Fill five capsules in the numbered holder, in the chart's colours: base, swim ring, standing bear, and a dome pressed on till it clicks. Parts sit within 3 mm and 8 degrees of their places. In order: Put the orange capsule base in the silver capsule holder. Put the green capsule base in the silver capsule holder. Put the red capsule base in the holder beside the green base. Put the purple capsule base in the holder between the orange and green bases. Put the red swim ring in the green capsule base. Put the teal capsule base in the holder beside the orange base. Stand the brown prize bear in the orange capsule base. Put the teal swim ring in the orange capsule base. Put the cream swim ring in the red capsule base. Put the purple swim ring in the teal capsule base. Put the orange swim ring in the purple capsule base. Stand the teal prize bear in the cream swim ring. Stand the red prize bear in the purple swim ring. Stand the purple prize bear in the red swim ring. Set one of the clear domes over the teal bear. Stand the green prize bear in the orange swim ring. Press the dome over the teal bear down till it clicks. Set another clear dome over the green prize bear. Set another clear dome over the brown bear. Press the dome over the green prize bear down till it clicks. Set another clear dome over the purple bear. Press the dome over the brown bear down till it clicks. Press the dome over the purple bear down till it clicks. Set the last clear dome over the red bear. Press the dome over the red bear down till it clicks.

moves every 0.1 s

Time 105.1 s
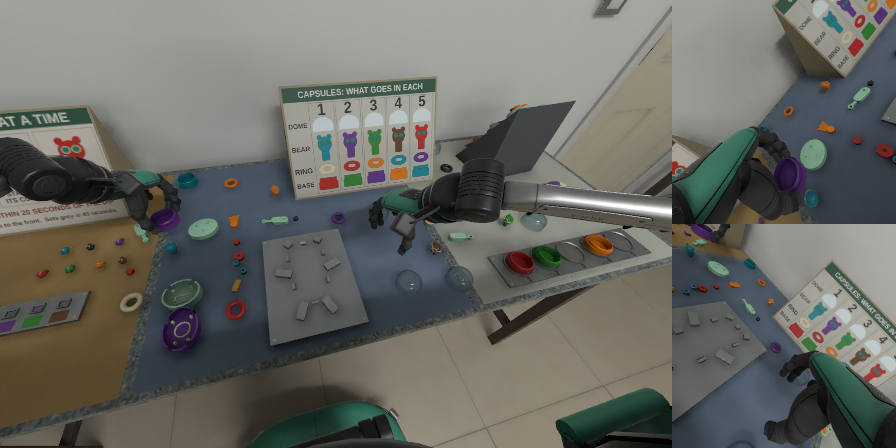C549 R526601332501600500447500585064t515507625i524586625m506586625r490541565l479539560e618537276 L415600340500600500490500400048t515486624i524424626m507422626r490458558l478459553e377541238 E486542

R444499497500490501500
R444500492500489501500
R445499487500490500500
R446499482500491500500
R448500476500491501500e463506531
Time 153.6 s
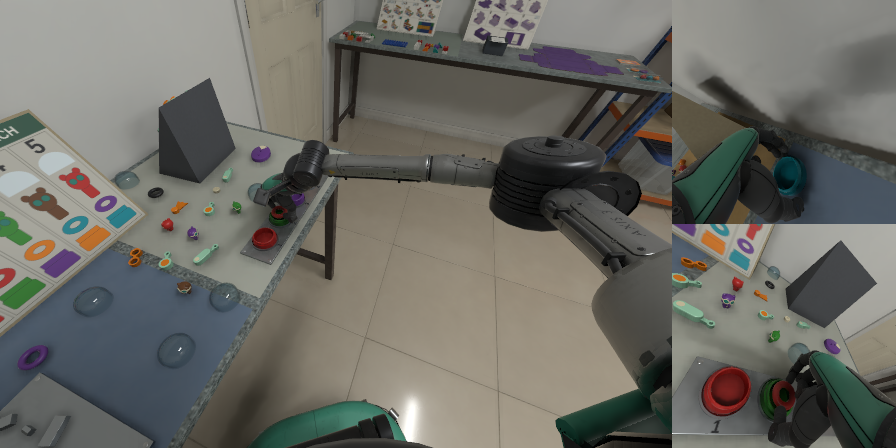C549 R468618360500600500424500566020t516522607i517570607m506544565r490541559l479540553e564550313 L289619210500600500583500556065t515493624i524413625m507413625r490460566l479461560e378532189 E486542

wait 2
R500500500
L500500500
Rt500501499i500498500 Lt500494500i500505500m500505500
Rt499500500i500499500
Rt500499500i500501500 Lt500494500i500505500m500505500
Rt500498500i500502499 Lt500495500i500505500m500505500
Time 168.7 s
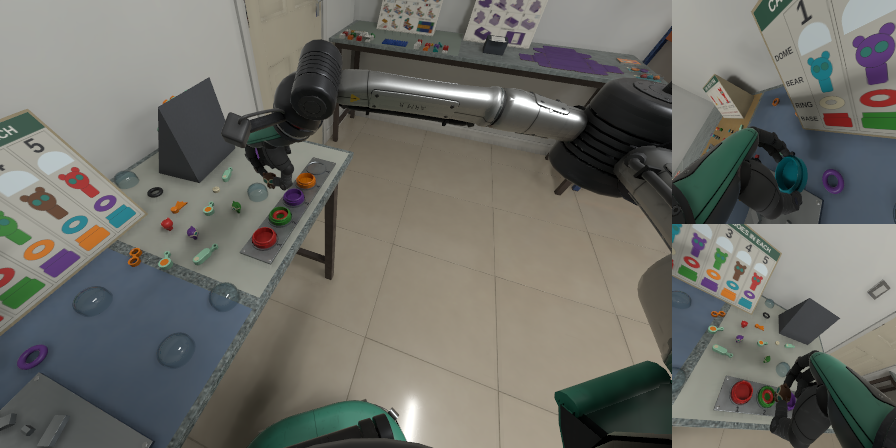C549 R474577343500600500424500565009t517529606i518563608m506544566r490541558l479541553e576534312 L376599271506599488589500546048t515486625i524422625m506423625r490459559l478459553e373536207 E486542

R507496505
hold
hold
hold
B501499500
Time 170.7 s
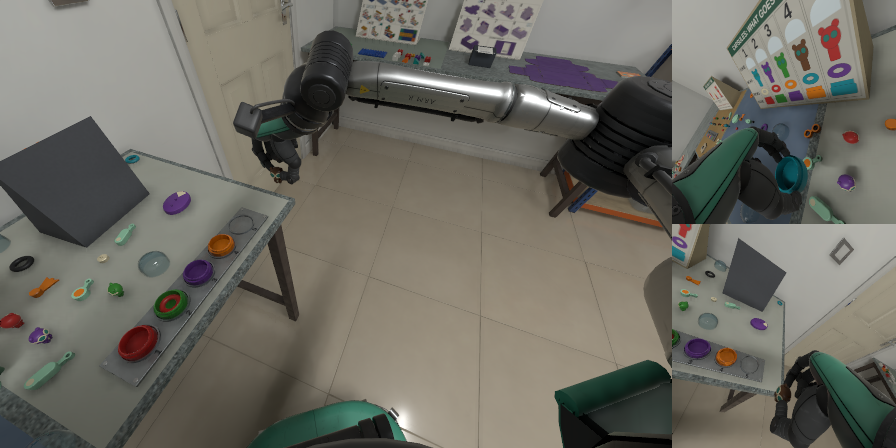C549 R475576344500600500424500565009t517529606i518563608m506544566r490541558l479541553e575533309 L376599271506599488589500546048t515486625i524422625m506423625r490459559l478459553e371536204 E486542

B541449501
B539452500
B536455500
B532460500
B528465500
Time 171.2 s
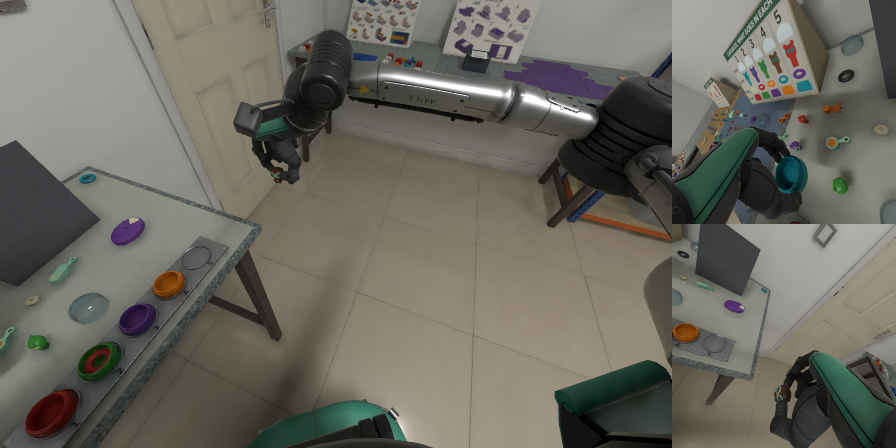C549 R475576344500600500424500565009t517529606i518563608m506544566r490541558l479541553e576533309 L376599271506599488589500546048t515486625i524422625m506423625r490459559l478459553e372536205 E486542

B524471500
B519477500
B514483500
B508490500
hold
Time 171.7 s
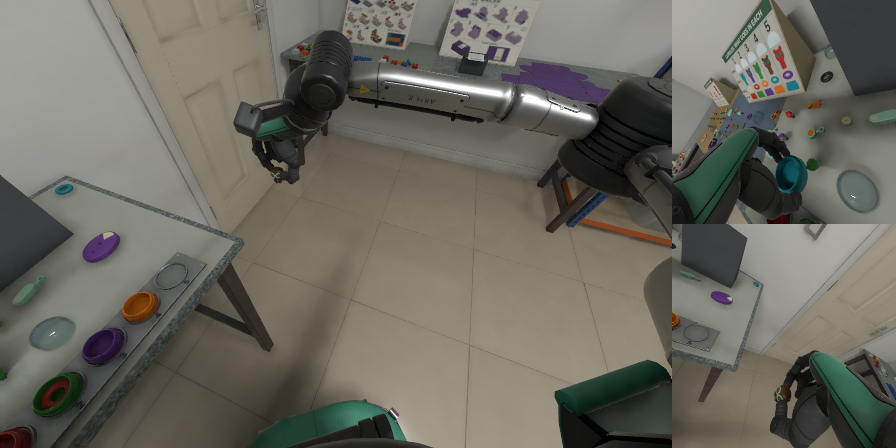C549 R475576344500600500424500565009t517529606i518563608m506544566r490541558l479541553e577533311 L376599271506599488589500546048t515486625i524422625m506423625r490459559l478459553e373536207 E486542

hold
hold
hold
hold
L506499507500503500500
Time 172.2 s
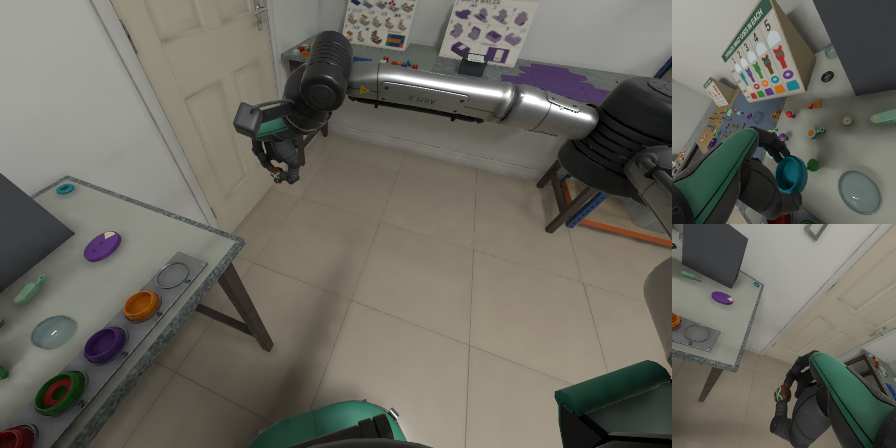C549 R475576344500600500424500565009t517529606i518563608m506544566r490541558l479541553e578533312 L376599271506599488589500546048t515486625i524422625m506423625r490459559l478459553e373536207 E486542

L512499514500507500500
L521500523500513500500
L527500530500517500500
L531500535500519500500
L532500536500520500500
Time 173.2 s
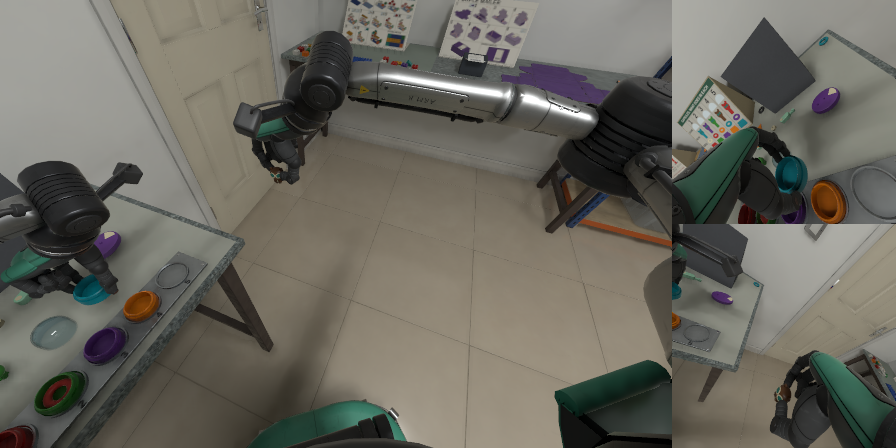C549 R475576344500600500424500565009t517529606i518563608m506544566r490541558l479541553e578533312 L404600303498599486599500486048t515486625i524422625m506423625r490459559l478459553e377545237 E486542

L526501528501520500500
L526505529500518500500
L529508532500516500500
L526510528500513500500
L518509520501509500500
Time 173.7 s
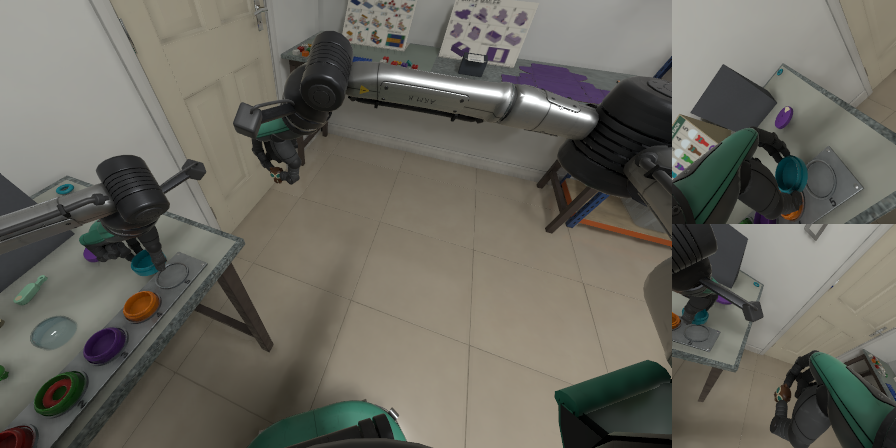C549 R475576344500600500424500565009t517529606i518563608m506544566r490541558l479541553e577533312 L417603317494599486591500459048t515486625i524422625m506423625r490458559l478459553e384548250 E486542

L509505510501505499500
L503501503
hold
hold
hold
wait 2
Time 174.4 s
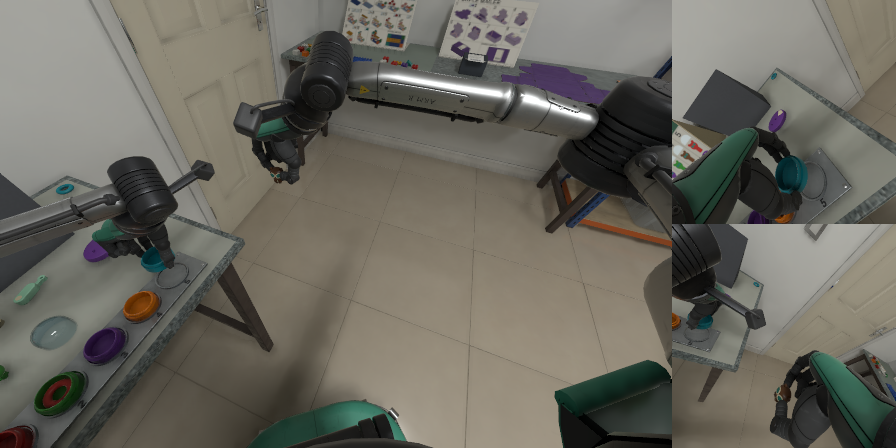C549 R475576344500600500424500565009t517529606i518563608m506544566r490541558l479541553e578533312 L418604319494599487590500456048t515486625i524422625m506423625r490459559l478459553e385549252 E486542

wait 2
L500506499
L500514499e501502501
L501521499
L501522499
L501519499
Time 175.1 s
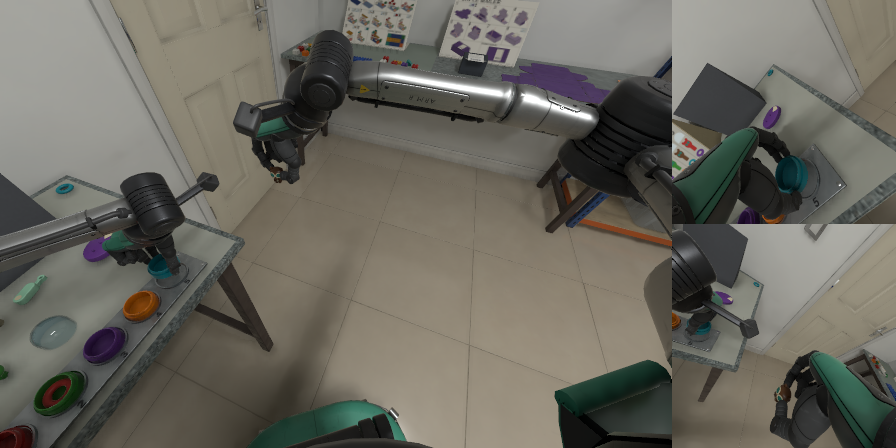C549 R475576344500600500424500565009t517529606i518563608m506544566r490541558l479541553e578533312 L418611319494599487590500456048t515486625i524422625m506423625r490458559l478459553e385551252 E486542

L501514499
L500510500
L500509500
hold
hold
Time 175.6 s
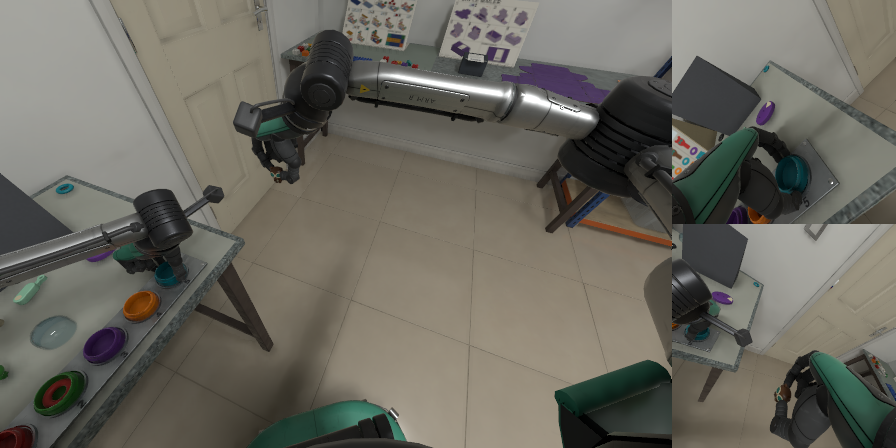C549 R475576344500600500424500565009t517529606i518563608m506544566r490541558l479541553e578533312 L419616318494599487590500456048t515486625i524422625m506423625r490458559l478459553e386553252 E486542

hold
L500500500t500495500i499503500m500503500
Lt500498500i500501500m500501500
Lt500501500i500499500m500499500
Lt500501500i500498500m500498500
Lt500502500i500498500m500498500
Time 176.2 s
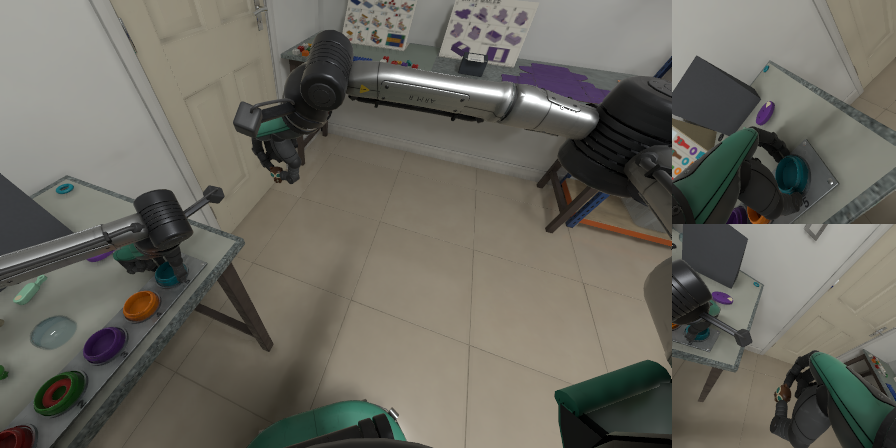C549 R475576344500600500424500565009t517529606i518563608m506544566r490541558l479541553e578533312 L419617319494599487590500456052t515488625i524421626m506422625r490458559l478459553e386553252 E486542

Lt500502500i500497500m500497500
Lt500505500i500494500m500493500r500500501l500500501
Li500494500m500493500r500500503
Lr500500504l500500502
hold
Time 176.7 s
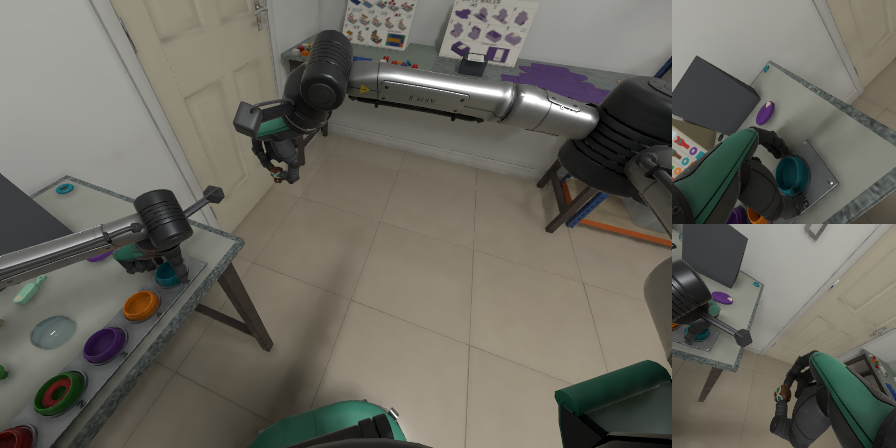C549 R475576344500600500424500565009t517529606i518563608m506544566r490541558l479541553e578533312 L419617319494599487590500456063t515493625i524414626m507414625r490459562l478459555e386553252 E486542

L500498499r500500502l501502503
L500489499r500500502l501502503
L499478499r500500502l501501503
L494465495r500500502
L487460488500499500500l500500502e488481486
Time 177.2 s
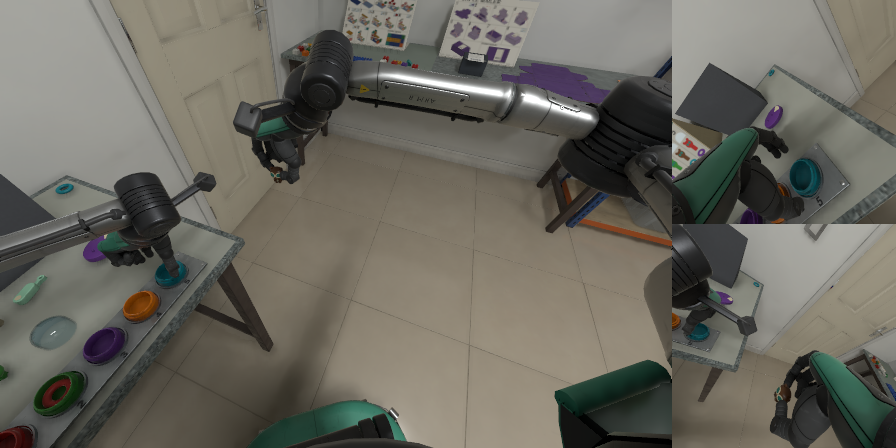C549 R475576344500600500424500565009t517529606i518563608m506544566r490541558l479541553e578533312 L417606317494599488590500456064t515493625i524414626m507414625r490459565l479461558e384550250 E486542

L479469481501492501500r500501501e486483481
L473484476502485501500l500500501
L466496470502480500500r500501501
L459499466502479500500
L456500462502480500500
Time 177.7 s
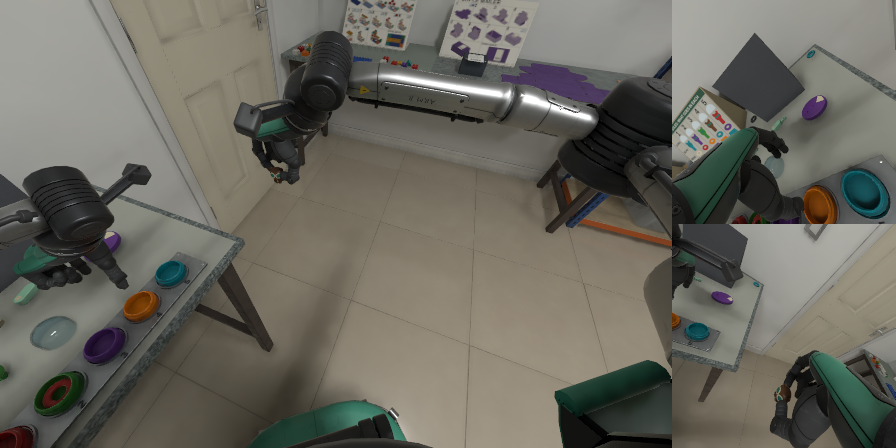C549 R475576344500600500424500565009t517529606i518563608m506544566r490541558l479541553e578533312 L401601303497599490599501483064t515493625i524414626m507414625r490460566l479461560e377545237 E486542

L456499461503480500500
L456499461503480501500
L457500462502480501500
L456500462502480501500
L456499462502480500500
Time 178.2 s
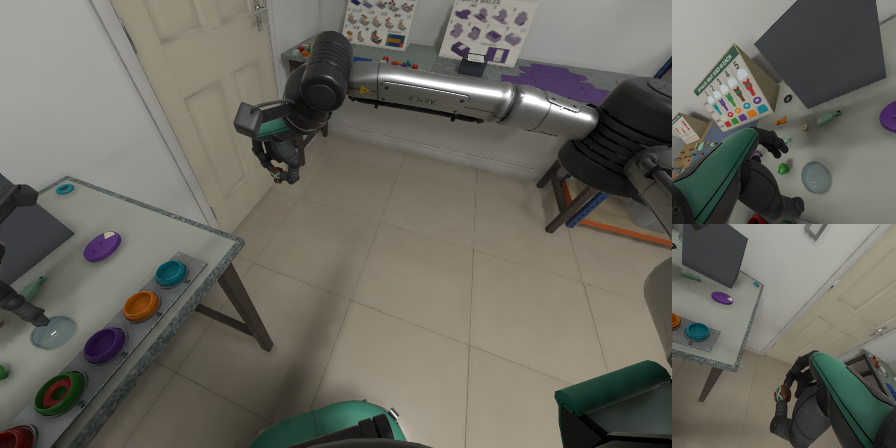C549 R475576344500600500424500565009t517529606i518563608m506544566r490541558l479541553e578533312 L378601284499600494598502518064t515493625i524414626m507414625r490460566l479461560e373539215 E486542

L456499462503480500500
L457499462503480500500
L457499462502480501500
L459499464502481501500
L467500471502485500500
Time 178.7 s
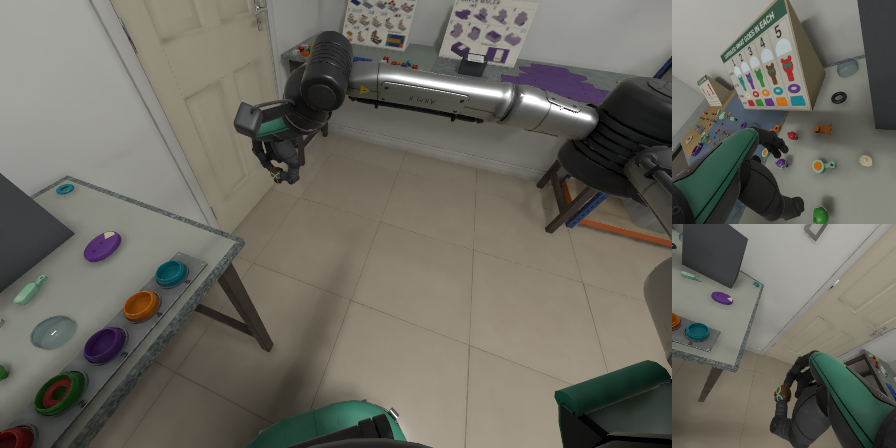C549 R475576344500600500424500565009t517529606i518563608m506544566r490541558l479541553e578533312 L357601265500600499586501551064t515493625i524414626m507414625r490460566l479461560e375531197 E486542

L477499479502490500500e504498486
L488499489500495500500e502502492
L496499497500498501500e501501498
hold
L501500500
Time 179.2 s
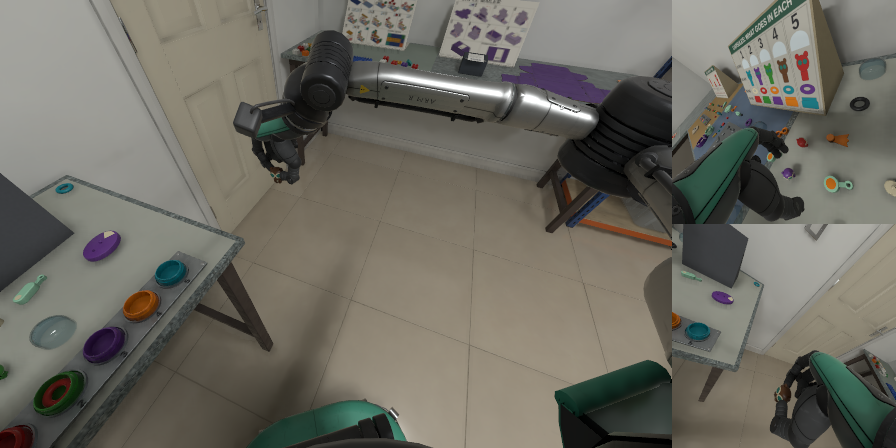C549 R475576344500600500424500565009t517529606i518563608m506544566r490541558l479541553e578533312 L352600261500600500583500556064t515493625i524414626m507414625r490460566l479461560e377530193 E486542

hold
hold
hold
hold
R500500499
R500499499 L500500500
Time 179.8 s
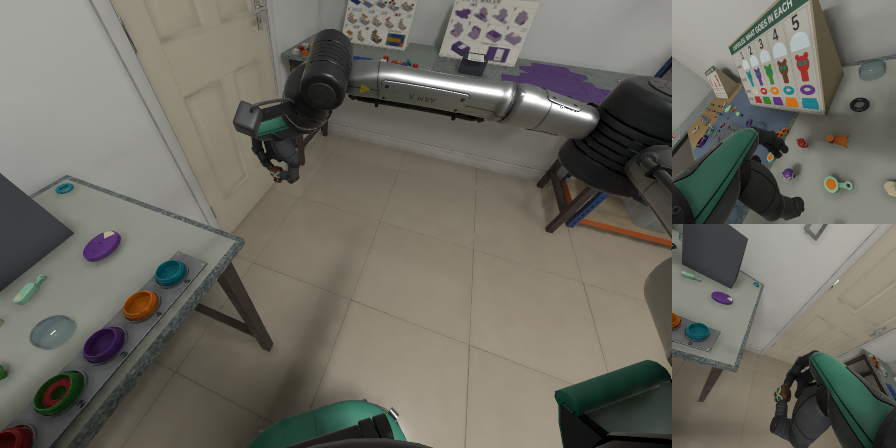C549 R475575344500600500424500565009t517529606i518563608m506544566r490541558l479541553e578533312 L352600261500600500583500556064t515493625i524414626m507414625r490460566l479461560e377530193 E486542

hold
hold
hold
Li500499500m500501500
R500500500 Lt500504500i498494500m499512496
Lt500511500i495487500m498533479
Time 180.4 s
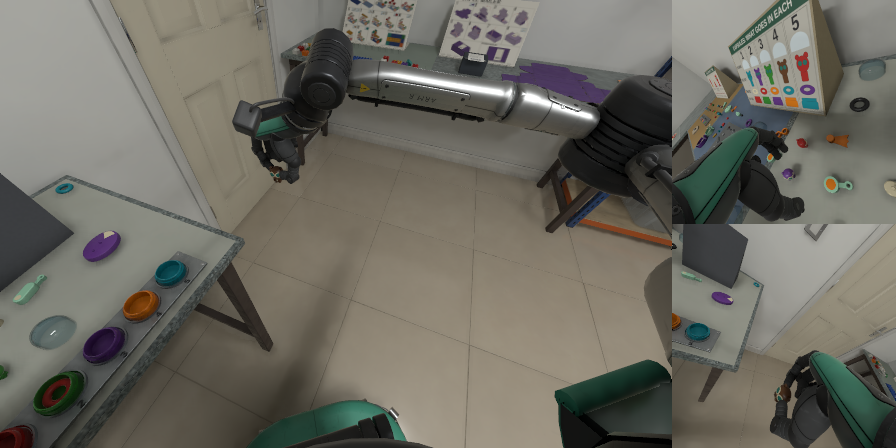C549 R475575344500600500424500565009t517529606i518563608m506544566r490541558l479541553e578533312 L352600261500600500583501556064t515495625i523411626m506421623r490460566l479461560e377530193 E486542

Lt500517499i494483499m499539461
Lt500515498i493486498m501529459
Lt500509498
Lm501503489
Lm500501494
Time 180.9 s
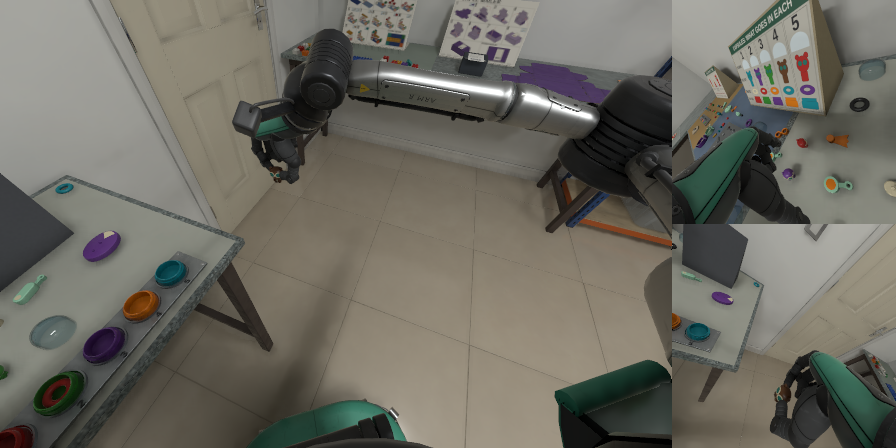C549 R475575344500600500424500565009t517529606i518563608m506544566r490541558l479541553e578533312 L352600261500600500583500556071t515512623i515395624m506457579r490460566l479461560e377530193 E486542

Lm500500495
Lm500499496
hold
B503499500
B507496500
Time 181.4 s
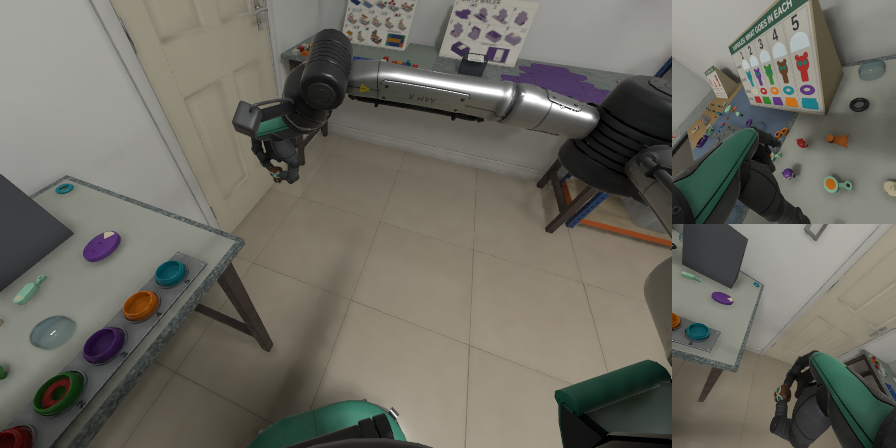C549 R475575344500600500424500565009t517529606i518563608m506544566r490541558l479541553e578533312 L352600261500600500583500556071t515512623i515395624m506456574r490460566l479461560e377530193 E486542

B512494500
B516492500
B520490500
B523488500
B526486501
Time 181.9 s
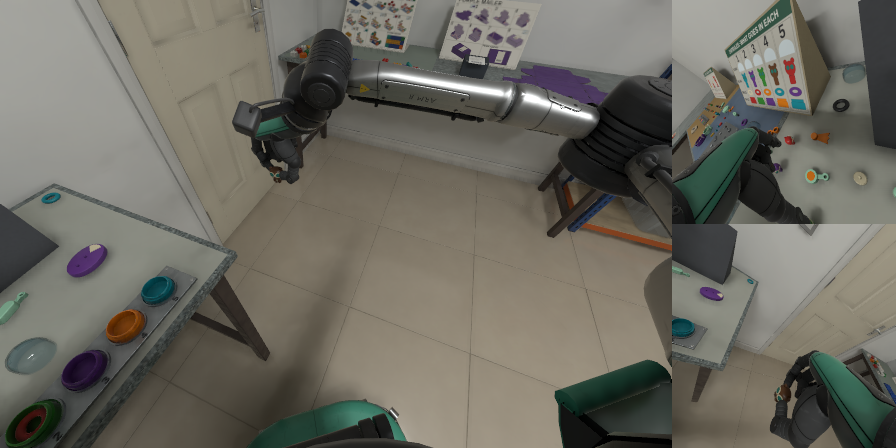C549 R475575344500600500424500565009t517529606i518563608m506544566r490541558l479541553e577533310 L352600261500600500583500556071t515512623i515395624m506456574r490460566l479461560e376530192 E486542

B529485501
B532483500
B535482500
B538480500
B541479501
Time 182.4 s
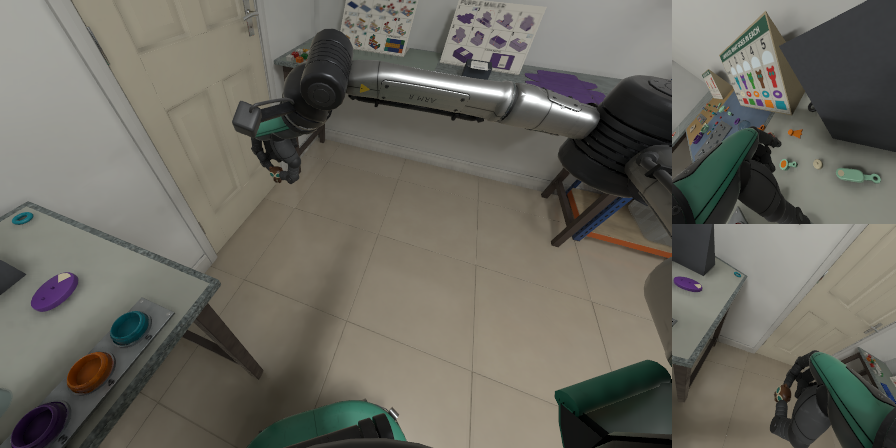C549 R475575344500600500424500565009t517529606i518563608m506544566r490541558l479541553e577533310 L352600261500600500583500556071t515512623i515395624m506456574r490460566l479461560e376530191 E486542

B543478500
B544478500
B545477500
B546476501
B547475501
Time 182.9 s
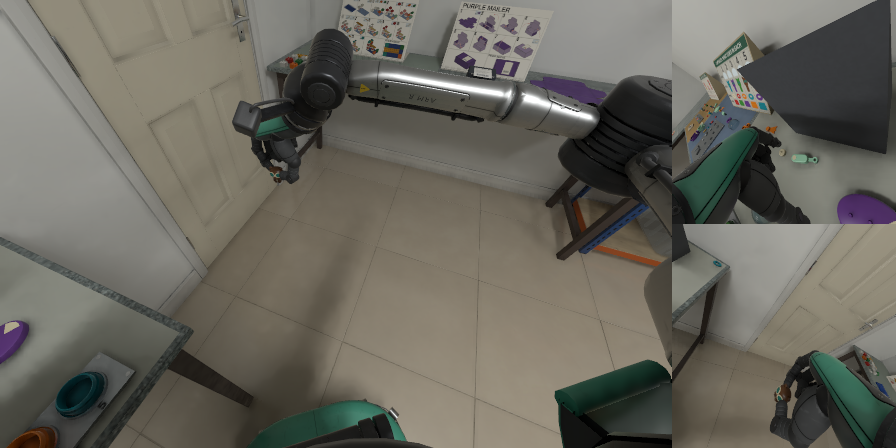C549 R475575344500600500424500565009t517529606i518563608m506544566r490541558l479541553e577533309 L352600261500600500583500556071t515512623i515395624m506456574r490460566l479461560e376530191 E486542

B548475500
B548476500
B548476500
B546476501
B545476500
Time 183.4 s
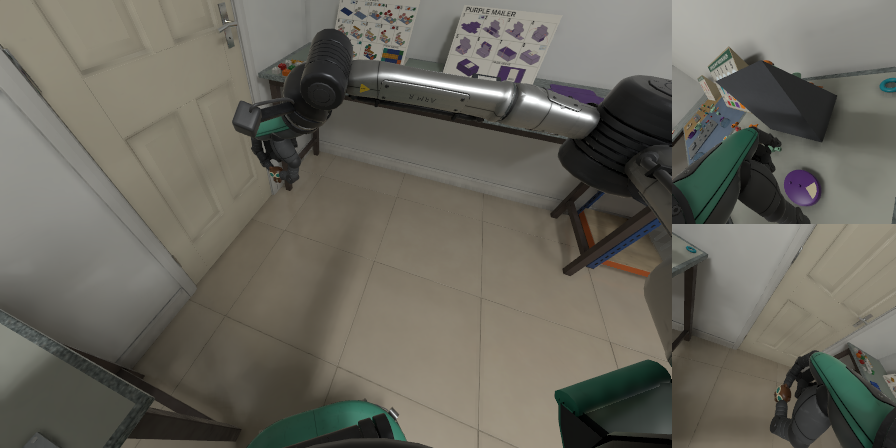C549 R475575344500600500424500565009t517529606i518563608m506544566r490541558l479541553e577533309 L352600261500600500583500556071t515512623i515395624m506456574r490460566l479461560e376530190 E486542

B544477500
B543478500
B540479501
B538481501
B535482500
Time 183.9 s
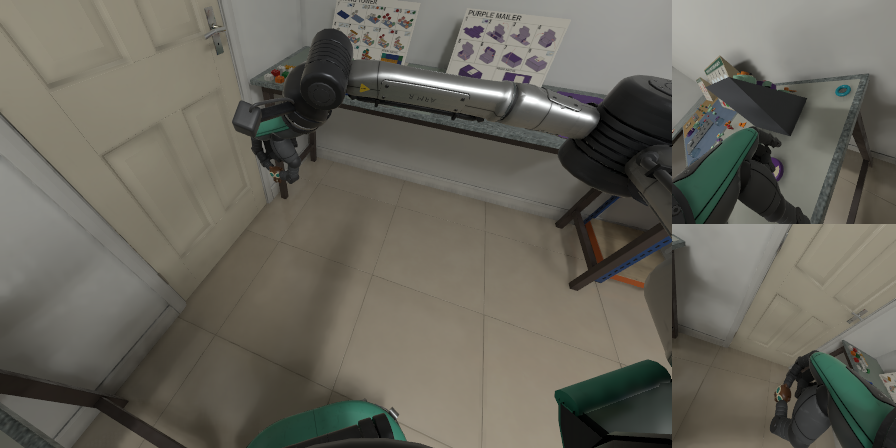C549 R475575344500600500424500565009t517529606i518563608m506544566r490541558l479541553e577533309 L352600261500600500583501556071t515512623i515395624m506456574r490460566l479461560e376530191 E486542

B533483500
B529485500
B526487500
B523488500
B519490500
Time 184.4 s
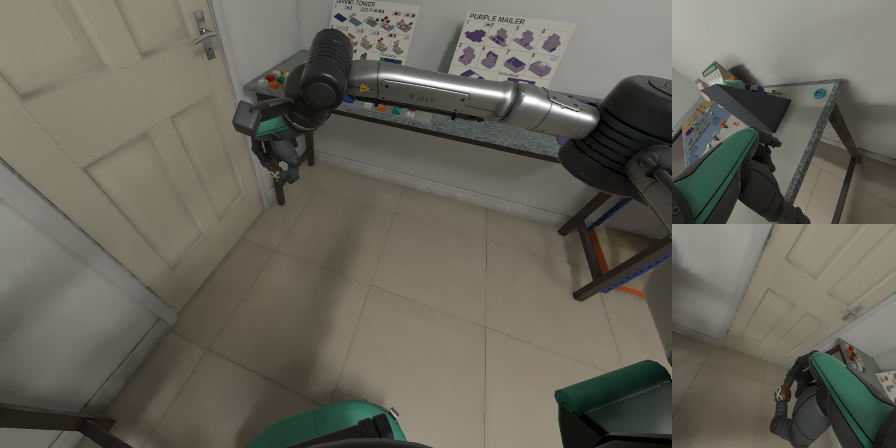C549 R475575344500600500424500565009t517529606i518563608m506544566r490541558l479541553e577533310 L352600261500600500583501556071t515512623i515395624m506456574r490460566l479461560e376530192 E486542

B515492501
B511494500
B508496500
hold
hold
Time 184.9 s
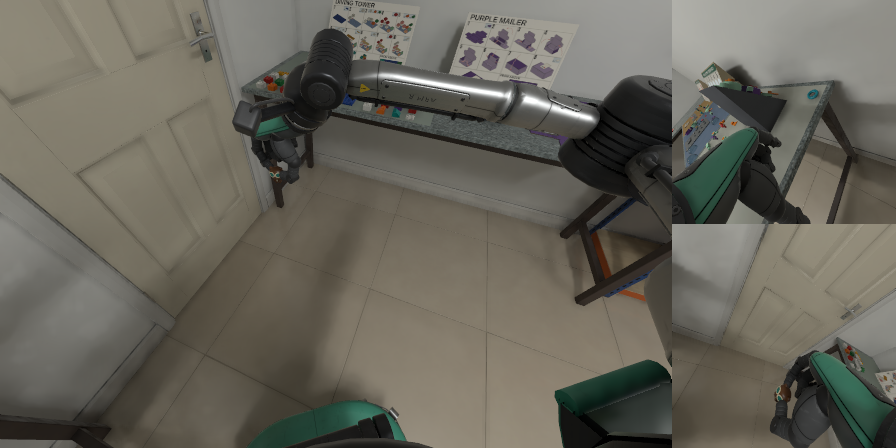C549 R475575344500600500424500565009t517529606i518563608m506544566r490541558l479541553e578533311 L352600261500600500583501556071t515512623i515395624m506456574r490460566l479461560e376530193 E486542

hold
hold
hold
hold
hold
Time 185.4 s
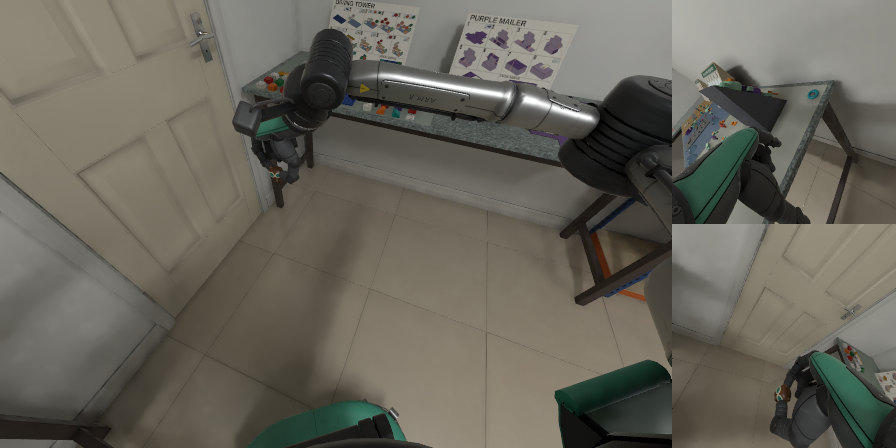C549 R475575344500600500424500565009t517529606i518563608m506544566r490541558l479541553e578533312 L352600261500600500583501556071t515512623i515395624m506456574r490460566l479461560e377530193 E486542

hold
hold
L491500499t500490501i500504501
L481501500t500485501i500510501
L466502500t500485499i500512501
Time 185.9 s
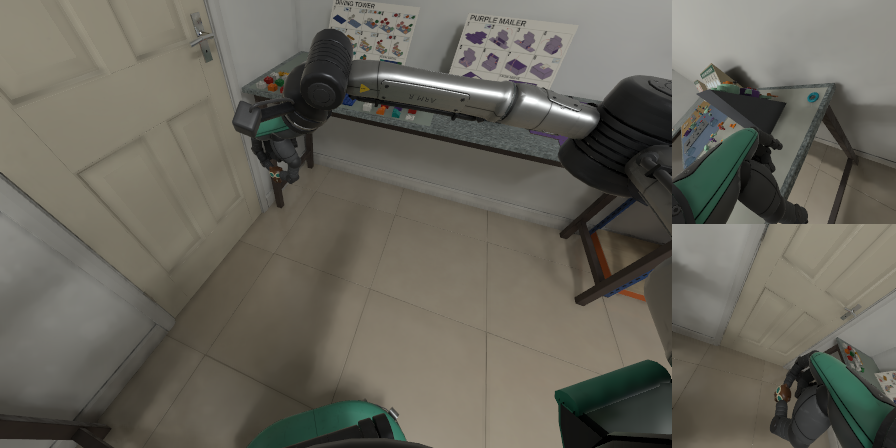C549 R475575344500600500424500565009t517529606i518563608m506544566r490541558l479541553e578533312 L347600261500600500583500556056t515501624i515403626m506456574r490460566l479461560e376530193 E486542

L456502499t500487493i500509500
L448502499t501487484i500510491
L446502499t501490485i500511486
L446502499t500496491i501510483
L446503499501501501500t499499498i500500499
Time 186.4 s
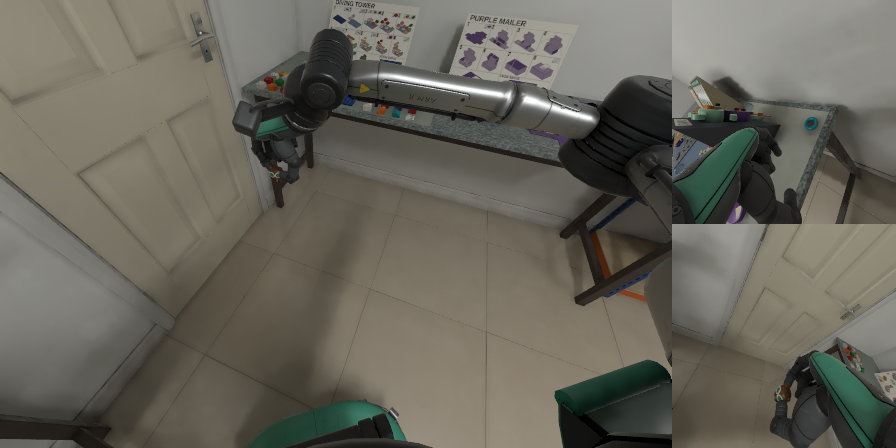C549 R475575344500600500424500565009t517529606i518563608m506544566r490541558l479541553e578533312 L321602261500600499583500556032t516485608i516421610m506456574r490460566l479461560e375531198 E486542

L446503499t500495498i500502502m500500498r500500497l500499498
L446504499t499500500i500501499m500501500r500500499l501500500
L448507499t500498500i501505494m500500499r500500499l500500499
L451510499t500499501i501504495m500500497r500499498l500500498
L461511500i500502498m500500497r500500497l501500497
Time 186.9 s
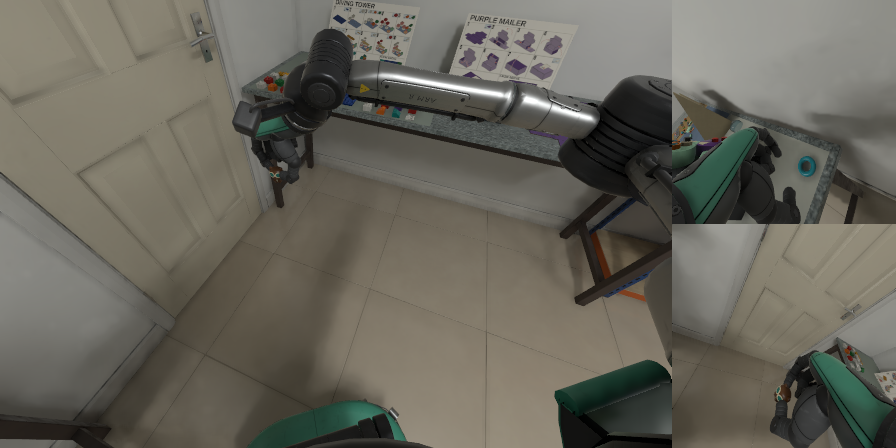C549 R475575344500600500424500565009t517529606i518563608m506544566r490541558l479541553e578533312 L295606260501600500583500556028t516483608i516424609m506456572r490459564l478461557e373537210 E486542

L473509500500501501500t500501499i499498500m500500502r500500502l500500501
L487504500t500499499i499500500m500500502r500500501l500500501
L496501500500500501500i500501500m500500498r500499499l500499499
Lm500500497r500500497
Lt500502499i500498498m500500502r500500502l500500502
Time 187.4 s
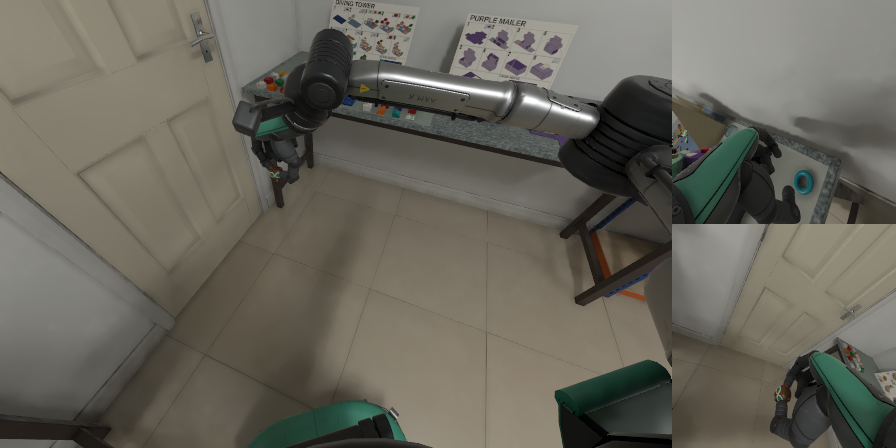C549 R475575344500600500424500565009t517529606i518563608m506544566r490541558l479541553e578533312 L290607260500600500583500555026t516482607i516424609m506456570r490459562l479460556e373541217 E486542

Lr500501503l500501503
Lr500500502
L500503500r500500501
L501509500t500501500
L502518500
